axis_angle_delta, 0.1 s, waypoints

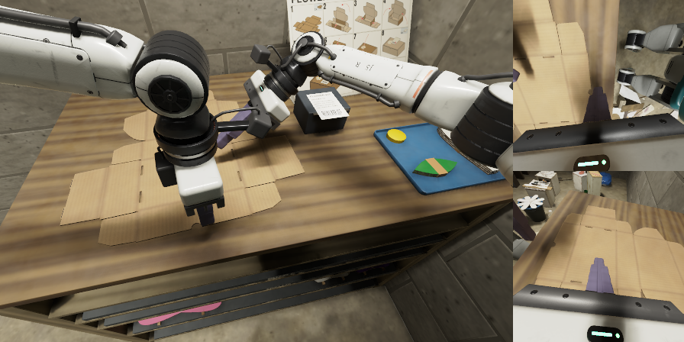R 547 58 896, -16 73 -67, 98 21 0, 0. L 354 73 896, -1 5 -100, -96 -29 0, 0. Base. Head -3 50. Camera 147 -4 1263, 64 -3 -77, -5 -100 0

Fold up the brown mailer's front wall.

right position: 0.1 0.0 -1.7; rotation: -0.74 0.55 0.38 0.1; gripper: 0.0
left position: 0.0 0.0 0.1; rotation: -0.53 -0.72 0.45 0.2; gripper: 0.0
base: 0.0 0.0 0.0
head: 0.1 0.0
